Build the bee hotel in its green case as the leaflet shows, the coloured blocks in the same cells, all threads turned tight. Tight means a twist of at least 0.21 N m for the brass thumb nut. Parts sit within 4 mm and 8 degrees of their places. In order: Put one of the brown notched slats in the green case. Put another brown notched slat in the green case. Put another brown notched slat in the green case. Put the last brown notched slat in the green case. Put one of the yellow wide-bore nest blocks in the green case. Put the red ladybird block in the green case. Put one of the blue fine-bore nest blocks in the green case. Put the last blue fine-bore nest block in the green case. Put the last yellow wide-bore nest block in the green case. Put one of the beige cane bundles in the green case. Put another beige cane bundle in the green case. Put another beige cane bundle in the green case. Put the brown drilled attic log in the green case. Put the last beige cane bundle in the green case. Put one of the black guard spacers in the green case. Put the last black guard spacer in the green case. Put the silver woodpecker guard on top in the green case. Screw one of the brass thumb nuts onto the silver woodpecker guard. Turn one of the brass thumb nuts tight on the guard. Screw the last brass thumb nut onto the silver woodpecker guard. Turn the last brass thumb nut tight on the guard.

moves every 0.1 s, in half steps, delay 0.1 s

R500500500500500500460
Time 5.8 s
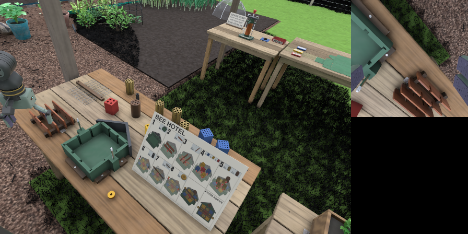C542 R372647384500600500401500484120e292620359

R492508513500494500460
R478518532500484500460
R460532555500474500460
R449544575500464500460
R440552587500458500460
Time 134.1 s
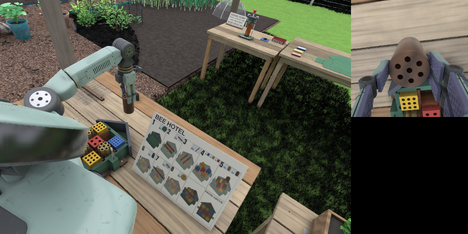C542 R450653444500600502574501433055e400613374

R472510387496436498500
R479516415496452498500e451502445
R485518443498468500500e462522470
R492514472498484500500e479524491
R497506490
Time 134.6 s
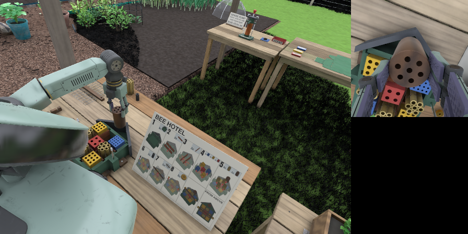C542 R444656422500600501595500470055e383612356

hold
hold
R500506500
R500514502498500500500
R500520502
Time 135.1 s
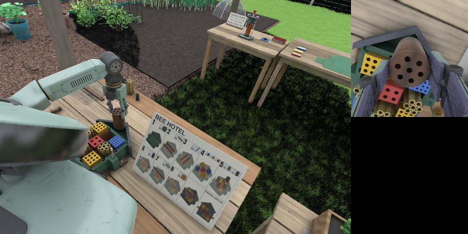C542 R444657421500600500596500471055e383612356

R500524500
R500532500
R500540500
R500544500
R500544500
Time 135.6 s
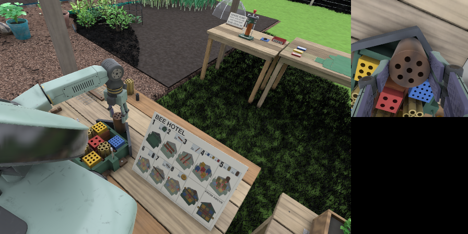C542 R444667422500600499596500470055e382617357

R498544500
R500540500
R500532500
R500520500
hold
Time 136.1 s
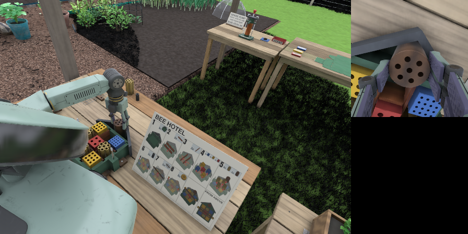C542 R444676422500600500596500471055e380620358

hold
hold
R500500500500500500521
hold
hold
hold
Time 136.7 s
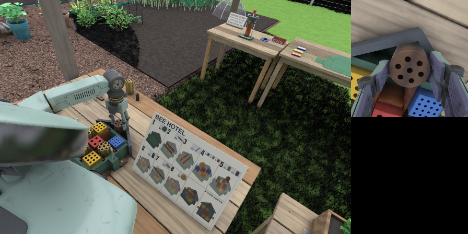C542 R444676422500600500596500471063e380621358

hold
hold
R500482500
R502452502
R521440517
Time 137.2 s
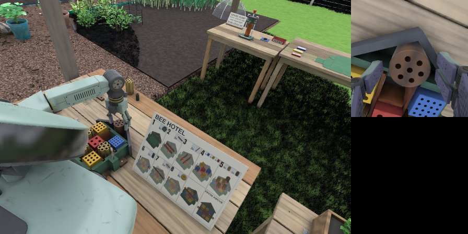C542 R444675422500600500596500471076e380621358

R553458547
R570484560
R561498553
R538502532
R517502515
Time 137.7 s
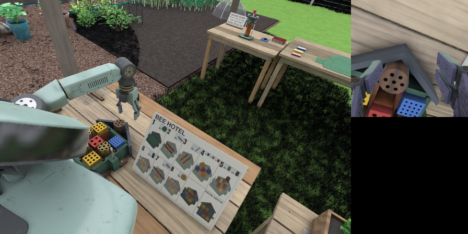C542 R455666432500600499596500471076e392616369

hold
hold
hold
hold
B500503499
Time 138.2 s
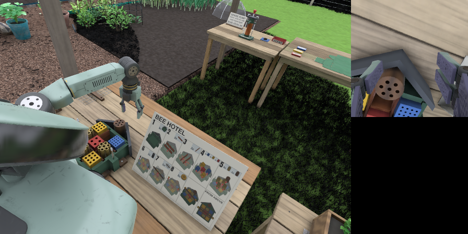C542 R458667434500600500596500471076e394616370

B500506498
B501510497
B501513497
B501516496
B501519495
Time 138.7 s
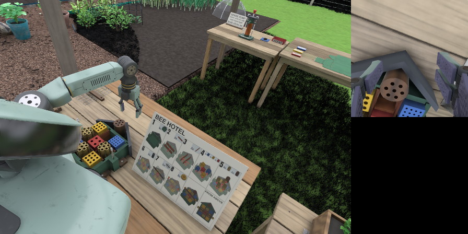C542 R455667435500600500595500470076e392616372

B501522494
B502526493
B502528492
B502531491
B502533491
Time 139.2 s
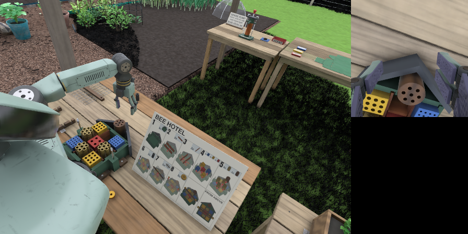C542 R448667440500600500595500467076e384616378

B502536490
B503537490
B503540489
B503542489
B503543488
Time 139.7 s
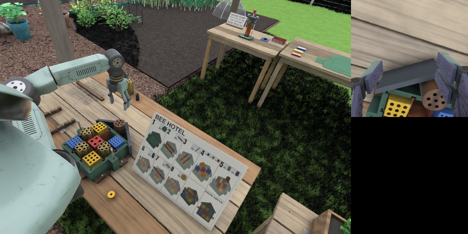C542 R438667448500600500593500464076e372616388

B503544488
B503545487
B503546487
B503548487
B503549487
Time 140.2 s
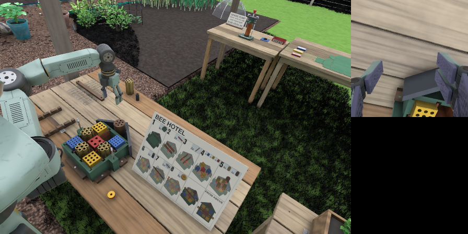C542 R426667458500600500592500460076e357616401

B503549487
B504548486
B504546487
B503546487
B503546488
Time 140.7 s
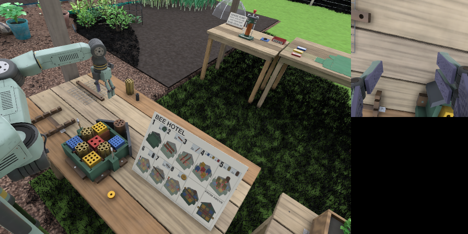C542 R414667470500600500590500456076e342616416

B503546488
B503544488
B503543488
B503541488
B502540489
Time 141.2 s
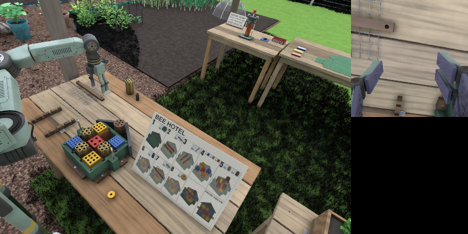C542 R402667482500600500587500451076e327616434

B502537490
B502535490
B502532491
B502530492
B502528493
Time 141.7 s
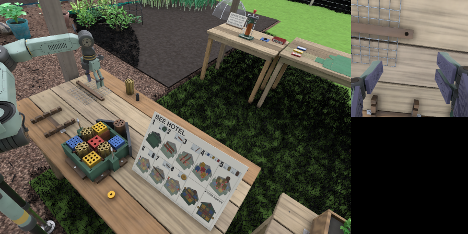C542 R394667491500600500586500448076e317616445

B502525493
B502522494
B501519495
B501516496
B500513496
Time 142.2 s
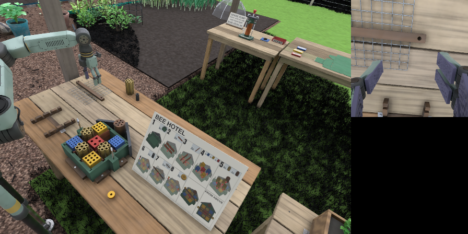C542 R389667496500600500585500447076e312616451

B501509497
B500505498
hold
hold
hold
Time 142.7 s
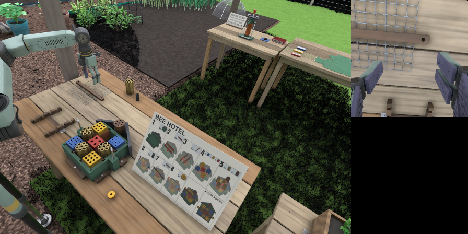C542 R388667498500600500584500446076e310616454

hold
E499500
E484500
E456500
E422500
E397500
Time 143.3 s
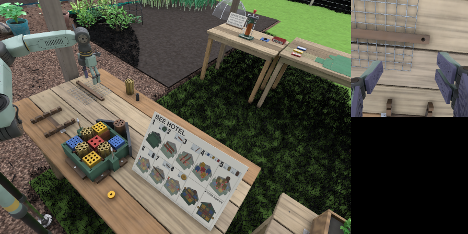C542 R388667498500600500584500446076e310616454

E389500
E404500
E436500
hold
hold
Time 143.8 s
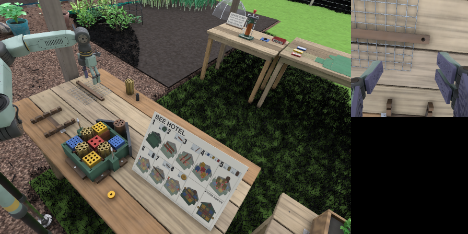C542 R388667498500600500584500446076e310616454

hold
hold
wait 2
R529500512500506500500
R559498528500510500500
R596498543500516500500
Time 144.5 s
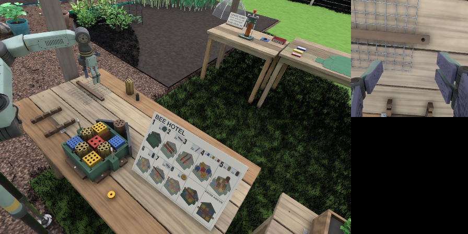C542 R390667499500600500584500445076e312616455

R614498552502520501500
R629498555503524500500
R635498557501524498500
R624502555501522498500
R614504549503520500500
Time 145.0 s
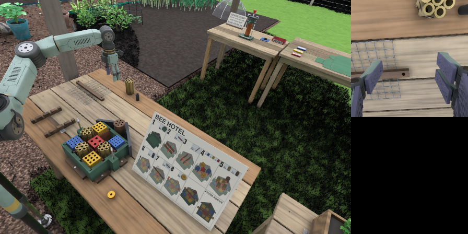C542 R419666512500600499573499431076e344619464

R586512538503516500500
R561514526503512500500
R528510516
R508504506
hold
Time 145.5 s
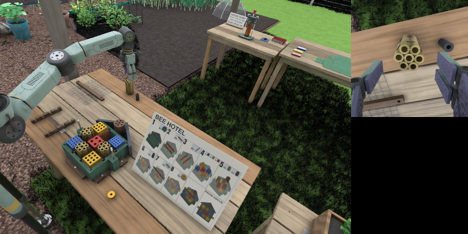C542 R439668520499600499563499423076e373624461

hold
R500502500503474500500
R500508500504448498500
R498522499501438498500
R498538499500444500500
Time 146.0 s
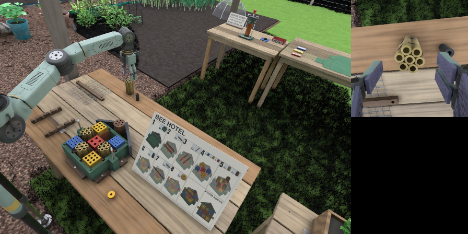C542 R439669520500600501576501435076e371624461

R500544500500466500500
R501542498
R498526499
R500510500
hold
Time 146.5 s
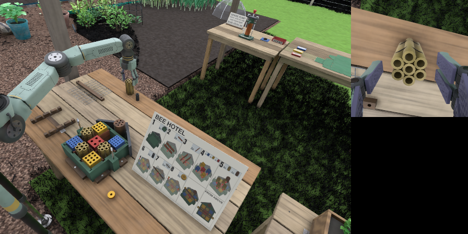C542 R438678520500600501590500457076e368628463

R500500500
R500500500500500500467
hold
hold
hold
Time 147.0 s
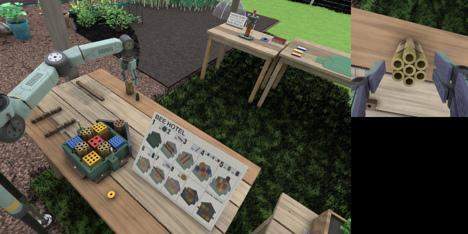C542 R438679520500600501590500457065e368628463

hold
hold
hold
hold
R500496500
R498470499498500499500
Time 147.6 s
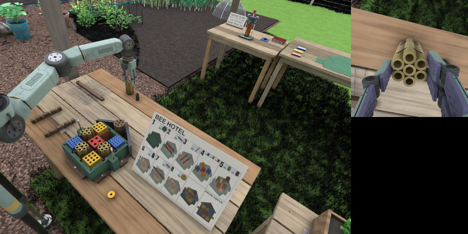C542 R438679520500600501590500457049e368628463

R499440494497502500500
R498410476497504500500
R498398453500508500500
R496400426500514500500
R496414404500518500500
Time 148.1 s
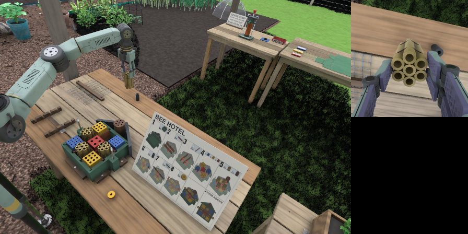C542 R438660513500600501588500453049e368620461

R496432384499522502500
R495448375497524500500
R494462370497526500500
R492470368497526500500
R492478366497526500500
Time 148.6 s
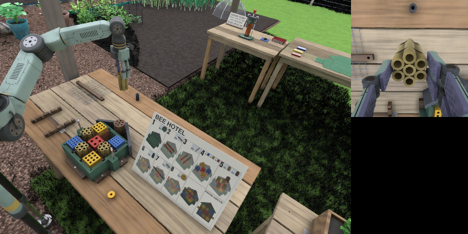C542 R437645483500600501577500436049e353608459

R495484365497526500500
R494490362497526500500
R494494362497526500500e502514507
R494498362497526500500e514520511
R494502362497526500500e522510504
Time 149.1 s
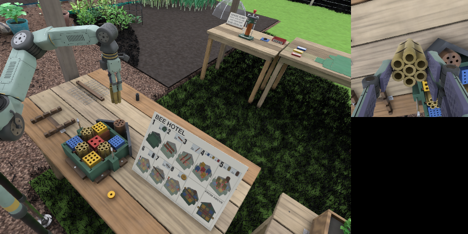C542 R435641448501600501560500420049e347604457

R496506364497526500500
R496512366497526500500
R495526378497524500500e545512504
R496538396497520500500e553534513
R498546430497514500500e540534513
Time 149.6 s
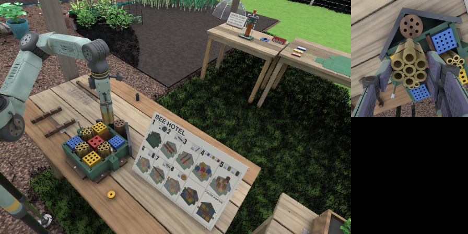C542 R433646413500600501540501408049e357607458

R500544460497508500500e522522507
R499526484e506512505
hold
R500500500
hold
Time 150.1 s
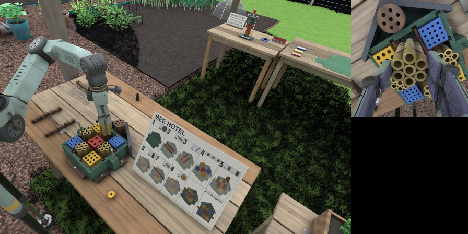C542 R433652407500600500537500407049e360610459

R500502500
R502508501
R502516501503500500500
R500522500
R498526499
R500536500
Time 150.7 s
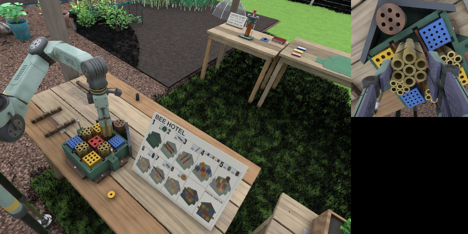C542 R433656408500600501537501407049e360610459

R500548500
R500554500
R500554500
R500552500
R500548500
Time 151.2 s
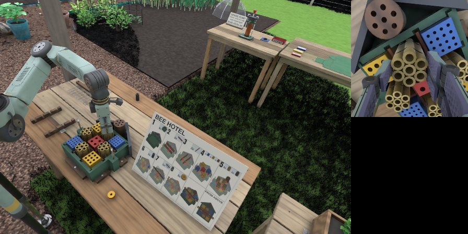C542 R433670408500600501537501407049e361616461

R500538500
R500522500
R500508500
R500502500
hold
hold
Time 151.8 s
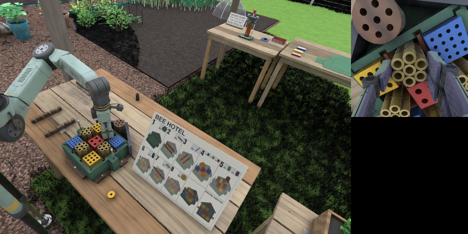C542 R433676408500600501537501407049e361618462

R500502500500500500513
hold
hold
hold
hold
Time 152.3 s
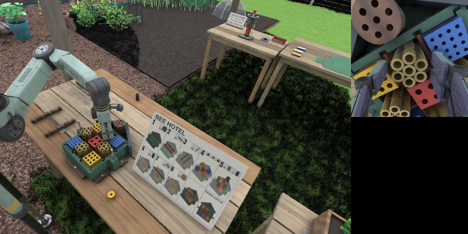C542 R433676408500600501537501407062e361618462

hold
R500484500
R500456500
R505446526499500502500
R515458572e478506506
R524482611
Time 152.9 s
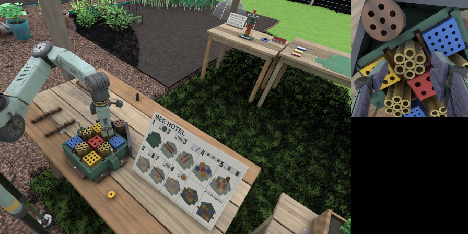C542 R433669409500600501537501407062e360616461

R529496630
R528504635
R528506637
R528510635
R529510640
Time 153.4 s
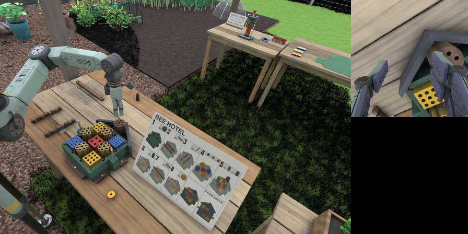C542 R440667440499600499537500407062e354621464

R527510636
R529512637
R531514637
R530518636
R527520629
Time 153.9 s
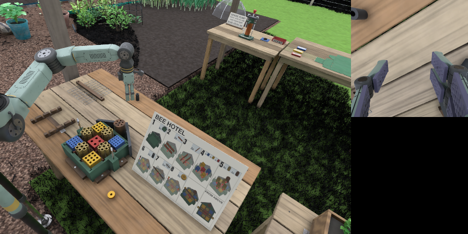C542 R448670479499600499537499407062e363626464

R524526617
R521530594
R516534565
R511526536
R505514516
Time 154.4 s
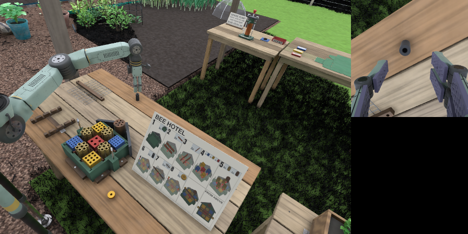C542 R453677503499600499537499407062e375631462

hold
hold
hold
R501518496501500498484
R500538493
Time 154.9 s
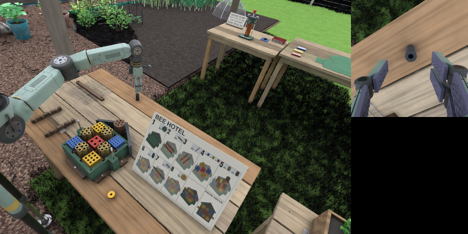C542 R453678504500600500537500407062e375631462

R499554494
R498556499
R500548500
R500534500
R500518500
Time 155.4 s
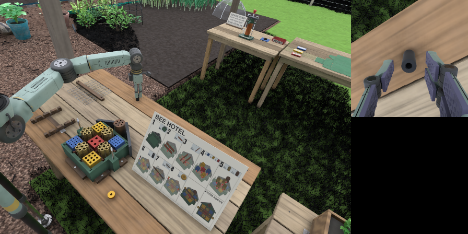C542 R453690503500600500537500407046e372636464

hold
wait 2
R500500500
R500500500500500500470
hold
hold
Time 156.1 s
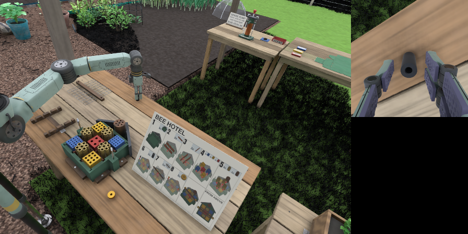C542 R453692503500600500537500407043e372638464

hold
hold
hold
hold
hold
R500484500
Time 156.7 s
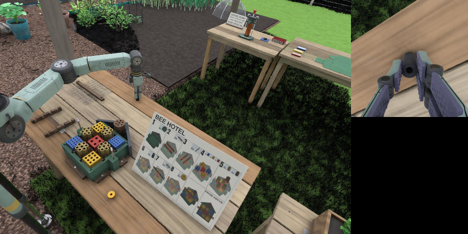C542 R453692503500600500537500407020e372638464

R500456497499502502500
R491424486499506502500
R479402464500514500500
R465400441500522500500e445454503
R451410420499532502500e431464505
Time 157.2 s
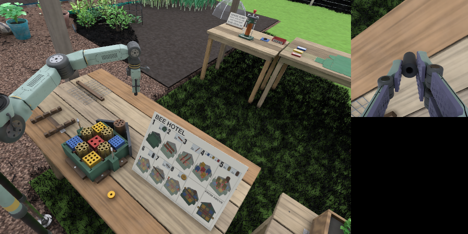C542 R450676498500600501530501405020e369631464

R442428405497538500500
R436442396497542500500
R432454391497542500500e421460495
R432464385498544503500e421456488
R431472382498546503500e428470488
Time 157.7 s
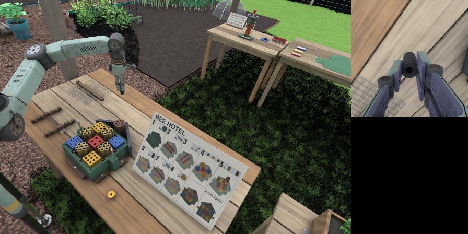C542 R435659473501600501496501400020e349621464

R430478384496546502500
R430480384496546502500
R427480381496546502500
R430482381497546500500
R432484385497546500500
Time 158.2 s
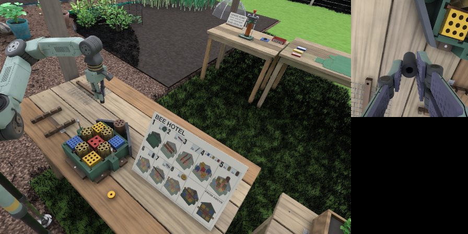C542 R417653443500600501457501410020e333617462

R432486385498546503500
R437488394498540503500
R448496413496534502500
R461506435496526502500
R476508462497516500500
